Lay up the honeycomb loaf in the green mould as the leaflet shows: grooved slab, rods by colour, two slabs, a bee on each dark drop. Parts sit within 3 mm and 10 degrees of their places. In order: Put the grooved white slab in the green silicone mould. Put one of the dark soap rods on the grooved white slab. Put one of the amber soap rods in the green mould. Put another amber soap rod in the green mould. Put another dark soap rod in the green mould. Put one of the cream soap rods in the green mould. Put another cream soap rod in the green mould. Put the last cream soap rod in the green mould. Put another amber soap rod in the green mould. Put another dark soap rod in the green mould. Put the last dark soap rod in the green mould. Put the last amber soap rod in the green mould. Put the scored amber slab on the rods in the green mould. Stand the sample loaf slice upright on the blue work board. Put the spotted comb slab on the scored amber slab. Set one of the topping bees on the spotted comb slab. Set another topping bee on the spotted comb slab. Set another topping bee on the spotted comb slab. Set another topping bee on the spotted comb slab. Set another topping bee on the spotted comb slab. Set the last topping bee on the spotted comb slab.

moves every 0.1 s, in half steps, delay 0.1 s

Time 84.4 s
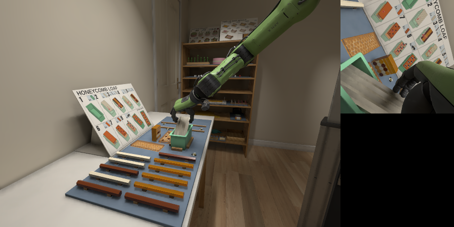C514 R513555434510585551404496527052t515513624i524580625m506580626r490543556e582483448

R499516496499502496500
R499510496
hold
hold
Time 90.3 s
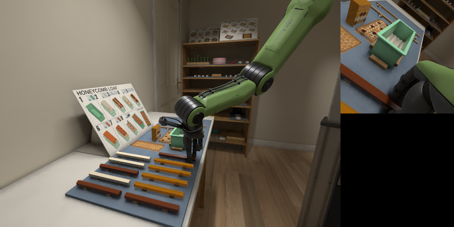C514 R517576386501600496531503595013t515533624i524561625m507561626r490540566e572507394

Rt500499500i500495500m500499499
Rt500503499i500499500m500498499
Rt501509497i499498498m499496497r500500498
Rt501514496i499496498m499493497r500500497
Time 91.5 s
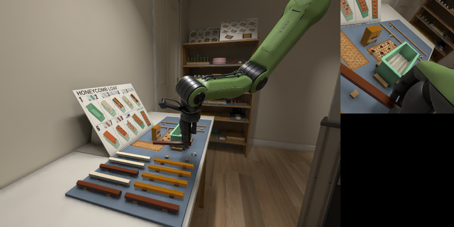C514 R511560391502600497503503600009t515534624i524559625m506559625r490541559e572504408

R494454550512448487500
R498456552516450484500
R501458553518452482500i499494498r500501498
R505460553521454480500
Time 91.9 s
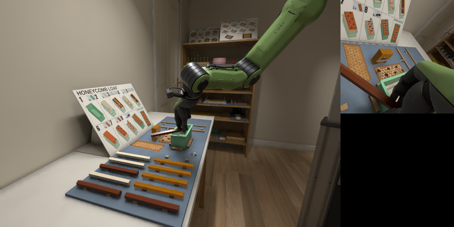C514 R510551401510599507470497595009t515534624i524559625m506559625r490541557e573501417

R509460554523454481500
R510462552523456479500
R512464548525458479500
R512466546525458477500
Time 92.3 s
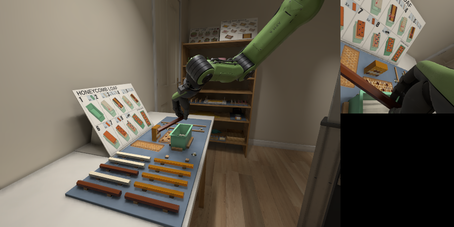C514 R512542413518594527439489578009t515534624i524559625m506559625r490542556e574495429

R513470544525458475500
R513474544525460475500
R515480540525464475500
R516486536523466475500
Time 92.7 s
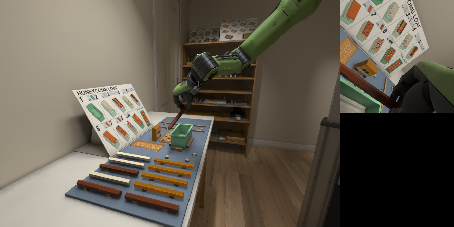C514 R514536423522583551416489554009t515534624i524559625m506559625r490542556e575487440

R514492530521470478500
R513494524516478482500
R508498513509486489500
R503498504505494495500
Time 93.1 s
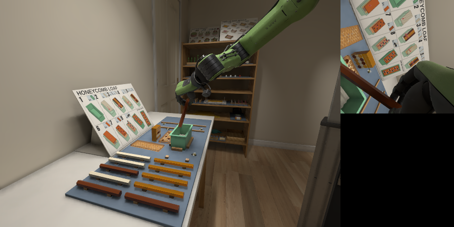C514 R517533431521571568406497533009t515534624i524559625m506559625r490542556e576481446

hold
hold
hold
R502520502494498503500
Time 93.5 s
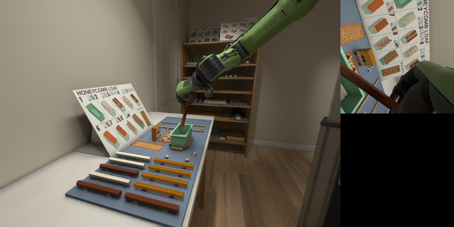C514 R518533432521569570405498530009t515534624i524559625m506559625r490542556e576480447

R505538505489494505500
R507546509487492508500
R507544511485492510500
R505542509485496510500
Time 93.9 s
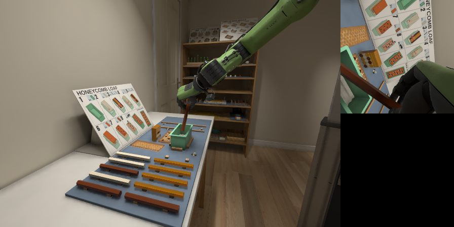C514 R518539433516573566404497527009t515534624i524559625m506559625r490542556e578479449

R503538506485498506500
R503536506487500504500
R501534506487500504500
R503532506487500504500
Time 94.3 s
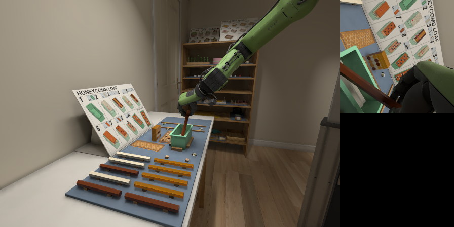C514 R519549434511581557403495525009t515534624i524559625m506559625r490542556e582478452

R503530506490500503500
R503530506490500501500
R503528504492502501500
R502522500496502500500
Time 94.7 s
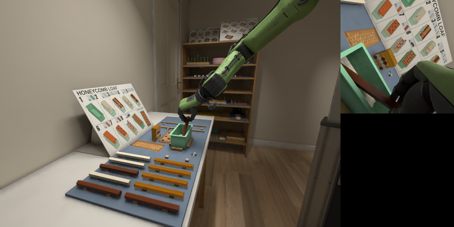C514 R519555436509585552403495526009t515534624i524559625m506559625r490542556e584479452

R499514496499502496500
R499510494500500496500t500512496m500494498r500501500
R499506494500500496500
R501504494500500496500
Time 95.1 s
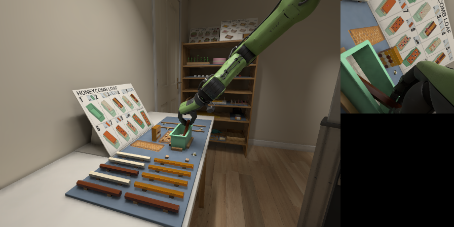C514 R519558435512586550404498527009t515534624i524559625m506559625r490543556e585482450

R501502494
R500500496
hold
hold
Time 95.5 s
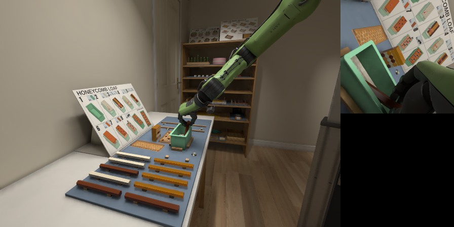C514 R519559434513586550404499527009t514535624i524559625m506559626r490543556e585483449

hold
R500500498t500509497i499495498m500495498
Rt500503499i500498499m500498499
Rt500499500i500501500m500501500
Rt500498500i500502500m500502500
Rt500497500i500504500m500504500
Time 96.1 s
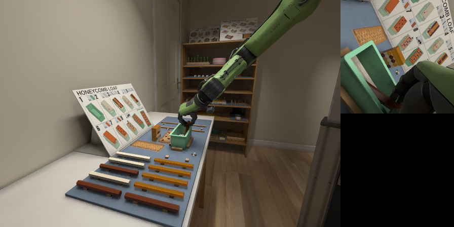C514 R519559434513586550404499527012t514533624i524560625m507560626r490543556e585483449

Rt500497500
Rm500504500r500499502
R500500500t501499500m500502500r500499505
Rr500499505
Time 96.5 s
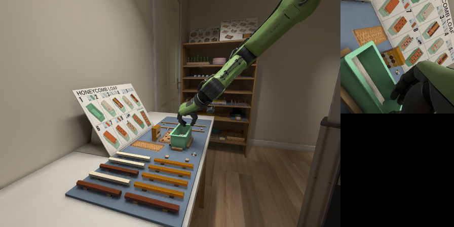C514 R519559434513586550404499527019t514530624i524564625m507564626r490543557e585483449

Rr500499505
Rr500499505
Rt500499500r500499504
Rr500499503
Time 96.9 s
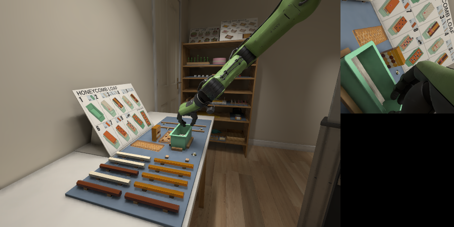C514 R519559434513586550404499527019t515530624i524564625m507565626r490541564e585483449

hold
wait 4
R502480500504500500500
R502462498507502505500
R507464495500514512500
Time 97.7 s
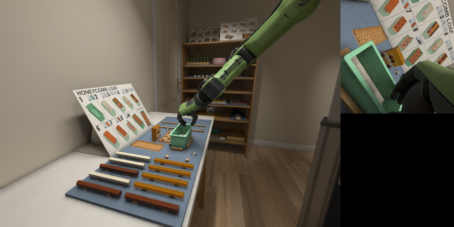C514 R519558434513585551404499527020t515529624i524564625m507565626r490540566e585483450

R513478492494528519500
R515488492487538523500
R515494494485544526500
R515496494484544528500
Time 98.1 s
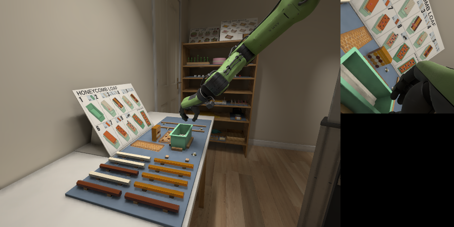C514 R522552433511588546411489544020t515529624i524564625m507565626r490540566e584481451

R513498494484544528500
R513498494484542530500
R515500496486542531500
R517502496486544531500
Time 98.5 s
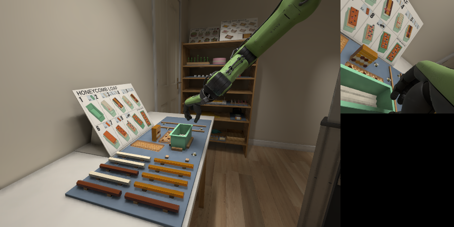C514 R524552431504595532433479571020t515529624i524564625m507565626r490540566e586484449

R515502494486544531500
R515502492486542531500
R515504492486542531500
R515504494488540529500
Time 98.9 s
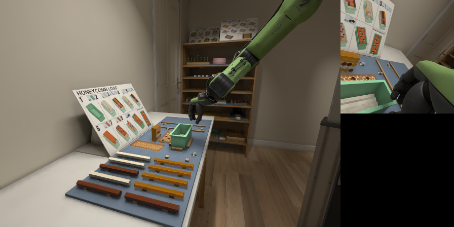C514 R527553429491597522464476590020t515529624i524564625m507565626r490540566e588487447

R515502494491536527500
R513502496491528521500
R509502495494522515500
R504500497497512508500
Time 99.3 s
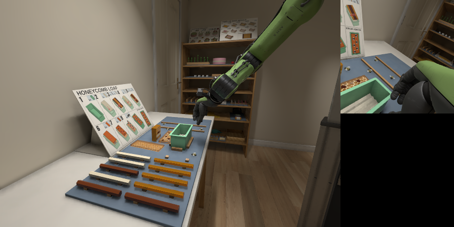C514 R529553428477596518494480598020t515529624i524564625m507565626r490540566e590490445

hold
R500500500500500500500
hold
hold
B505500504
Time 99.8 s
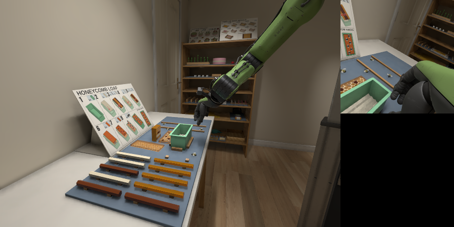C514 R530553428475595518500481598020t515529624i524564625m507565626r490540566e591491445

B512500513
B522500523
B530501531
R495500493 B539501539
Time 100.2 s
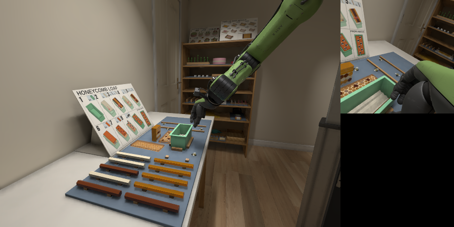C514 R523553418473595516495482598020t515529624i524564625m507565626r490540566e584491439

B546502547
B553502555
B559503562
R499500496 B563504567
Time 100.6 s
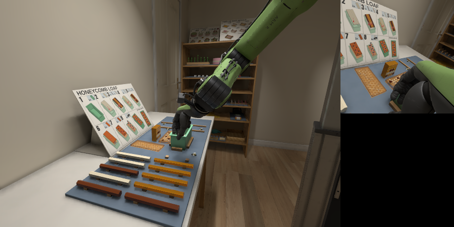C514 R502553383471595512480482596020t515529624i524564625m507565626r490540566e561491415

B567504571
B570505573
B571505575
B571505575
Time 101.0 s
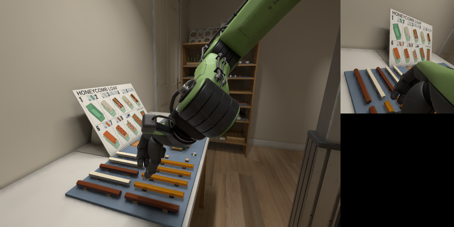C514 R482554328470595506460482590020t515529624i524564625m507565626r490540566e534491374

B570505573
B568505572
B565505568
B561504563
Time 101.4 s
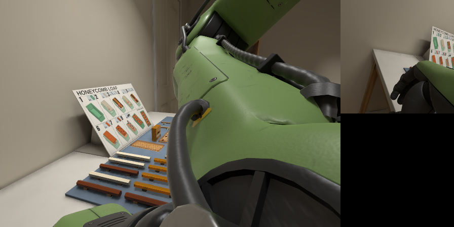C514 R474554269469595500441481579020t515529624i524564625m507565626r490540566e515491325

B555503557
B548503550
B541502544
B534502535
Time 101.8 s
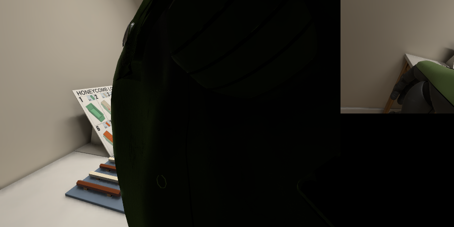C514 R477553224470595495429481568020t515529624i524564625m507565626r490540566e508491284

B526502526
R501500504 B517501516
R501500506 B507501506
B501501499
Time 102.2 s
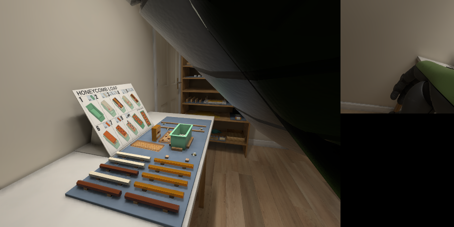C514 R481554205470595493425481563020t515529624i524564625m507565626r490540566e507491263

B499501492
R500498502 B500501483
B500501474
R500500498 B500501465
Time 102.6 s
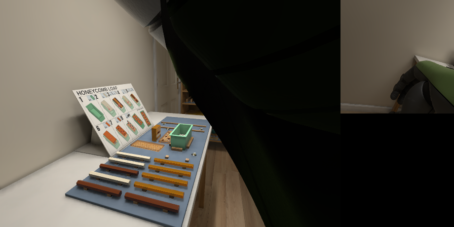C514 R479553211470595493427481566020t515529624i524564625m507565626r490540566e507491266

R500500502 B500501457
R499500506 B500501450
B500501442
B500501436
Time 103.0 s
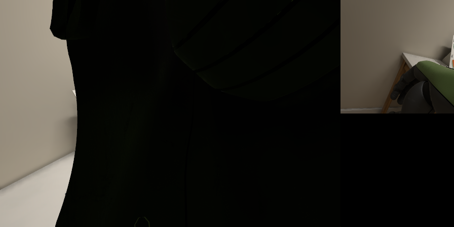C514 R473553229469595497436481575020t515529624i524564625m507565626r490540566e508491278

B501501431
B501501427
B501501422
B500501418
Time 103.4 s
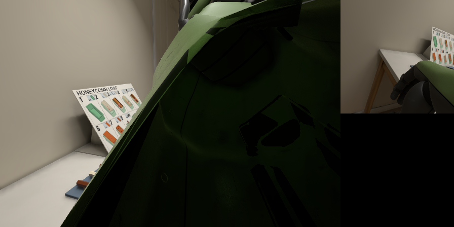C514 R469554257469595504453481586020t515529624i524564625m507565626r490540566e513491298

R502500502 B500501417
B501501417
B501501417
B501501416
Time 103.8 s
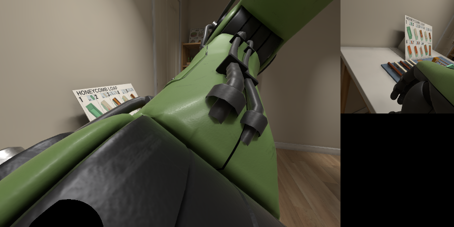C514 R472554292471595511476481595020t515529624i524564625m507565626r490540566e525491320

B501501417
B501501421
B501502424
R500498500 B501502429
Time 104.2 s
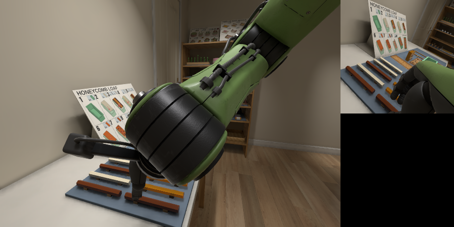C514 R483554324475595518499481598020t515529624i524564625m507565626r490540566e542491339

B501502433
B501502439
B501502446
B501502453
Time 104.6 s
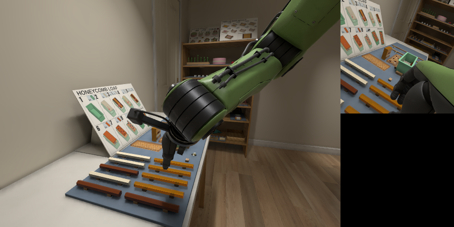C514 R497554346478595523518481597020t515529624i524564625m507565626r490540566e558491351

R498498498 B501502460
B501502468
B501502477
B500502485
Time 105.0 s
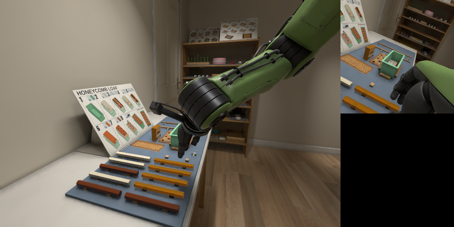C514 R507553358481595525529481594020t515529624i524564625m507565626r490540566e569491356

R498500498
hold
hold
hold
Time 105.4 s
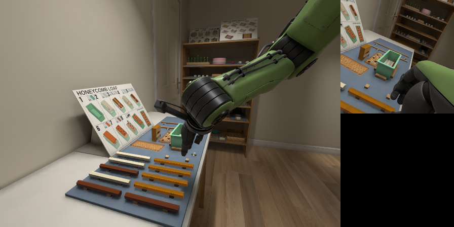C514 R509553360481595525530481593020t515529624i524564625m507565626r490540566e572491357

hold
hold
hold
R503520506498500502500 B500500500
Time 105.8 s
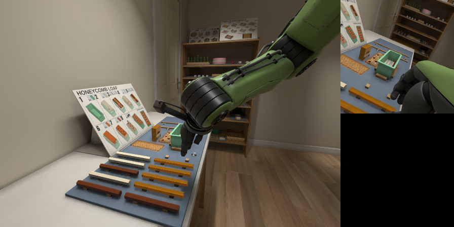C514 R509553359482595525530481593020t515529624i524564625m507565626r490540566e572491357

R506540515496502501500
R510548519496502501500
R510542517496502503500
R507526509
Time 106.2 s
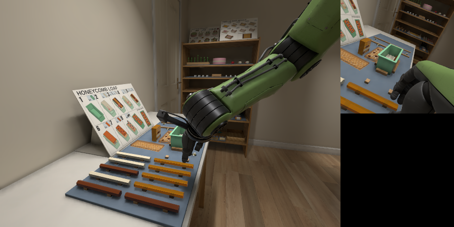C514 R510562363480596522532485594020t515529624i524564625m507565626r490540566e574492356

R502508502
R500500500500500500500
hold
R500502500
R498516500498500498500
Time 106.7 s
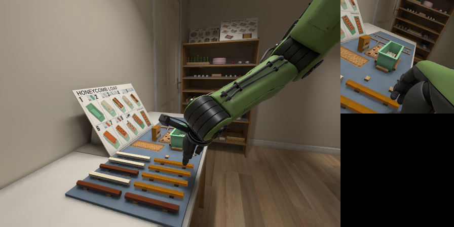C514 R510563363480596522532486594020t515529624i524564625m507565626r490540566e574493355

R496530500494500497500
R494538499494500497500
R496538501494500497500
R498532500494500497500
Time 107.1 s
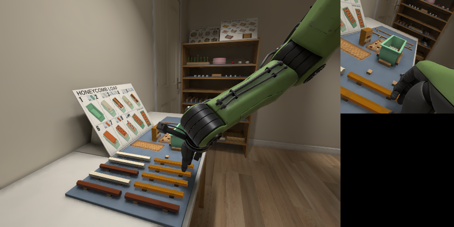C514 R510570364482597518532488594020t515529624i524564625m507565626r490540566e573495353

R500526500
R500520500496500500500
R500516500
hold
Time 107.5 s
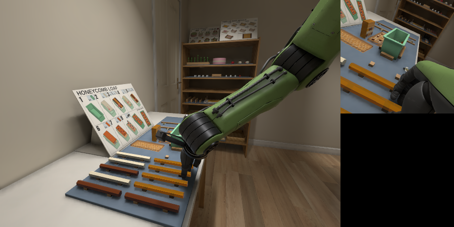C514 R510575364483597515532491594020t515529624i524564625m507565626r490540566e573497350

hold
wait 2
Rt500504500i500497500m500495499
Rm500494499
Rt500504500i500496500
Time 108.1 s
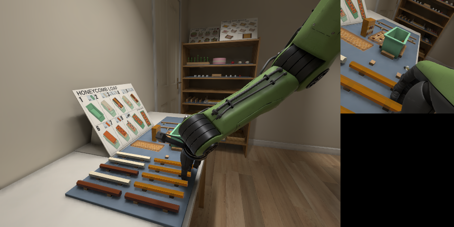C514 R509576364483598515532491594019t515530624i524563625m507564626r490540566e573498350

Rt500504500i500496500m500495500
Rt500499500i500496500m500501500
Rt500501500i500501500m499500500
Rt501506498i499499499m499498498r500500499
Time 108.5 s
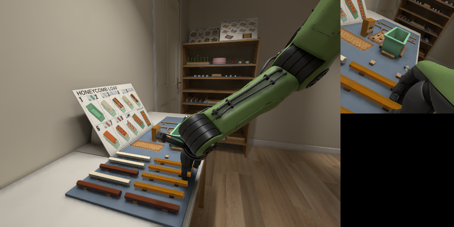C514 R510576364483598515532491594012t515532625i524559625m507559626r490540566e573498350

Rt501512497i499497499m500495498r500500497
R500498498t501513496i499494498m500494497
R502482498504500500500m500494498r500500497
R500464502506498503500i499494498m499493498r500500497
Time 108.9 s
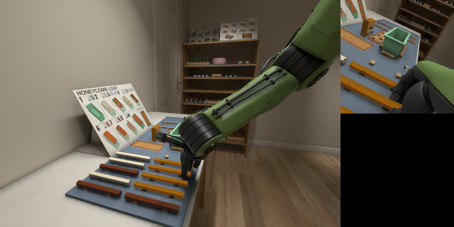C514 R510575363483597515532491594010t515535624i523560625m506559625r490540563e573498350

R487454521509492505500
R473454541511482505500r500500497
R458464563510470503500
R448474578510460503500r500501497
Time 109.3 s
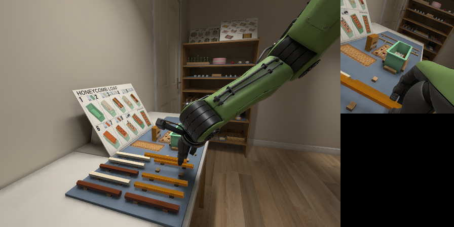C514 R505566369478596519523486596009t515534624i523559625m506559625r490540559e572492356

R445484588508454501500
R444490590504450499500
R450492591502450498500r500501499
R457490589502450496500
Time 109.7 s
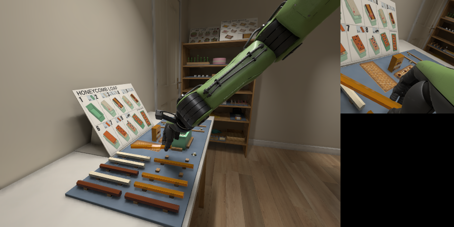C514 R493563387472595515490481598009t515534624i523559625m506559625r490541557e568480365

R465488588503452494500
R473484585501452494500t500511496r500501499
R484478583501454492500
R496472580503454490500
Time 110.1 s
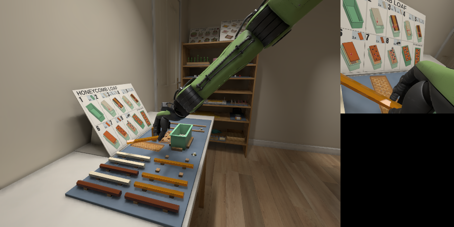C514 R486561405473596506455482588009t515534624i523559625m506558625r490543556e564471370

R508470578503456490500
R523468577503456488500
R539468573503458488500
R554464569505458489500
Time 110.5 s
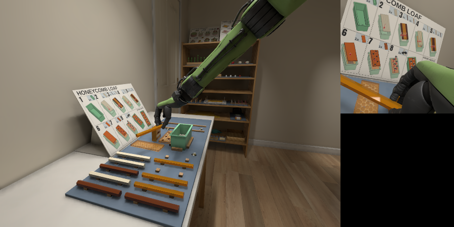C514 R489555422480598501428485568009t515534624i523559625m506558625r490543556e561464373

R569466563508460487500
R580468556510464487500
R581476544509468489500
R576482534511472491500
